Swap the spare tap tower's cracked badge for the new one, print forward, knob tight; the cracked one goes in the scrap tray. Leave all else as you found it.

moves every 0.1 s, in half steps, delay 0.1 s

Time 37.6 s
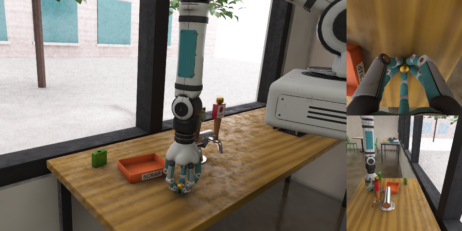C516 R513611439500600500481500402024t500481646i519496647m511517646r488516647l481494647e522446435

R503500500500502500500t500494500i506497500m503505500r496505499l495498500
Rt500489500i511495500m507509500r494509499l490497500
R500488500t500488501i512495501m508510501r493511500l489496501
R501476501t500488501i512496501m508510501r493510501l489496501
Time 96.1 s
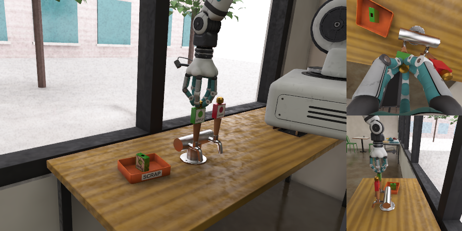C516 R527553479500600501600500499019t500483646i514492646m513511646r493517646l483493646e566410431

R504498496500560500500
R503498494500548500500t501519488i480519483m469485478r506468480l531503479
R503498494500524500500
Rt501518488i481521483m467487478r504467479l532500479
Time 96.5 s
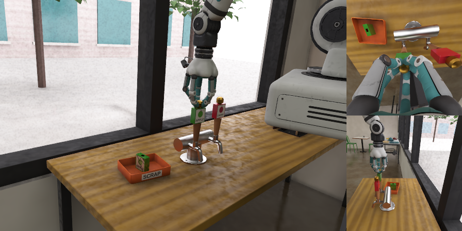C516 R527553479500600501594500465018t500484645i513491646m514509646r495518646l482496646e566410431

Rt501518489r503466479l532499479
Rt501518489i482522484
R501498499500500500500t502518489i482523484m467487478r502465479
Rt502518489i483523484
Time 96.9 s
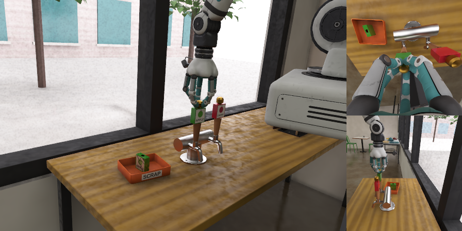C516 R527553479500600501594500465018t500484645i513492646m514510646r494517646l482495646e566410431

Rt502518489i483523484m467488478r502465478l532499478
Rt502518488
R501498499500500500500t502518488
Rt502518489i481519484
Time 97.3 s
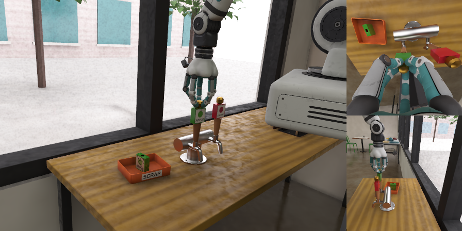C516 R527553480500600500594500466018t500483645i514496646m512511646r492517646l482494647e566410431

Rt502518489m469487479l533502478
Rt502518489i481517484l532503478
Rt501513493i485511490m479486485r507475484l524504486
R500498494500506500500t500504498i496504498m493497497r502492497l508501497
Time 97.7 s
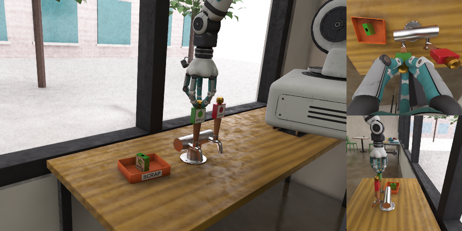C516 R527553480500600500594500467018t500483645i514497646m511511646r491517646l482493647e566410431

R502498493500508500500t500499500i501500500m500501500r500500501l500499500
Rr499500500l499499500
Rt500499499i500501499m499501499
R503500494499500501500i500501499m498501499r498500499l499499499
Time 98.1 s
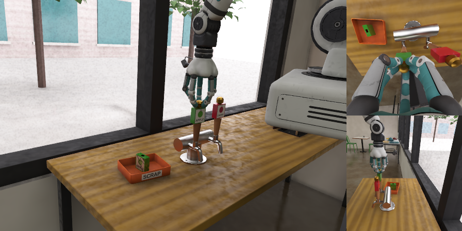C516 R527553479500600500593500464023t500481646i517495647m515512647r492519647l480493647e566410431

Rt500497499i502500499m499503499r497501499l497499499
R504500496500498500500t500492500i509498499m502509499r493504499l494498500
R503496497t500487501i513496499m504514499r492506500l491498500
R501486499t500487501i517494499m506515500r491508500l489498500
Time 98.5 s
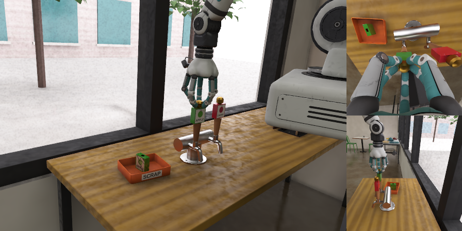C516 R527553479500600500594500465031t500476645i521494646m515517646r487521646l477491646e566410431

R501472499t500488501i513495501m506512501r492509501l488497501
R503456497t500490501i510496501m506509501r493509501l488497501
R507442493t500491500i508497501m506507500r494508500l490497500
R523438478m504505500
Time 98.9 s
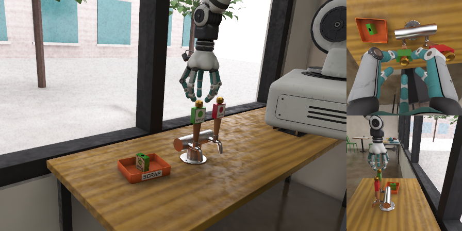C516 R527546479500600500594500465060t500461647i537489646m522531647r478530647l464488647e569408427

R537442461r497503500
R546456450
R549472447
R542484457
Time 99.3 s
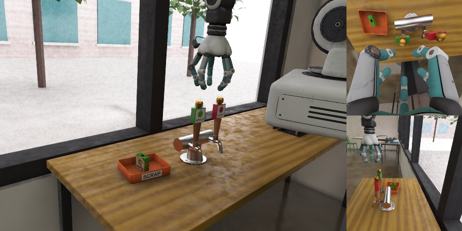C516 R535535469500600501594501465070t500457646i541487647m525535646r475534647l459487646e580402413

R530490468
R516496485
hold
R501500501
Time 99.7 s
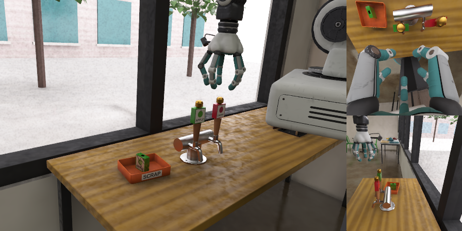C516 R540533463500600501594501465070t500457646i541487647m525535646r475534647l459487646e587401405

hold
hold
hold
hold
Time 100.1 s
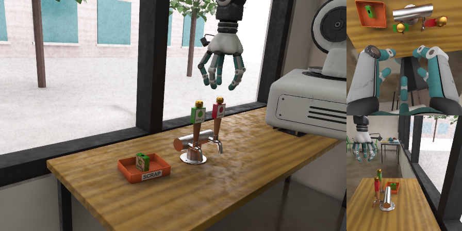C516 R540533464500600500594500465070t500457646i541487647m525535646r475534647l459487646e587401405

hold
hold
hold
hold
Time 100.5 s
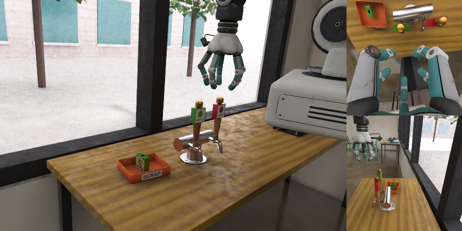C516 R540533464500600500594500465070t500457646i541487647m525535646r475534647l459487646e587401405

done
